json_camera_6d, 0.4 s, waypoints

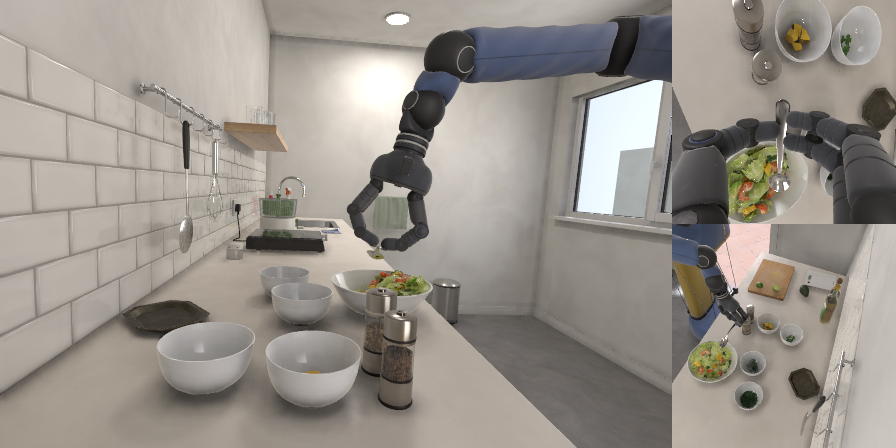R 75 41 644, -32 95 0, -94 -31 14, 4, tips 0 -16 159, 15 11 160, -15 10 160. Camera 291, 5 -99 -10
{"arm": {"position": [0.075, 0.041, 0.644], "rotation": [-0.127, -0.047, -0.991, -0.940, -0.315, 0.135], "gripper": 0.004, "thumb": [0.000, -0.016, 0.159], "index": [0.015, 0.011, 0.160], "middle": [-0.015, 0.010, 0.160]}}

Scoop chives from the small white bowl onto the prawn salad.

{"arm": {"position": [0.004, 0.019, 0.683], "rotation": [-0.205, -0.199, -0.958, -0.907, -0.328, 0.262], "gripper": 0.000, "thumb": [0.000, -0.013, 0.157], "index": [0.015, 0.009, 0.159], "middle": [-0.015, 0.008, 0.159]}}
